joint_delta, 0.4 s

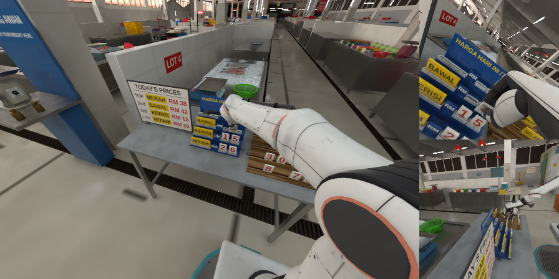R joints -32 5 105 -60 38 56, 651 276 178, 26 0 -97, 97 1 26, 3, tips 21 52 176, 34 76 178, 9 77 177, -14 60 79, -31 59 72. Torso joints 351. Base. Head 20 42. Camera 20 186 637, 70 26 -67, 34 -94 0

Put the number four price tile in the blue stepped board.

R482573430435497570497t501511497i498494498m499494497r500501500l500500500 B500500500 E499500
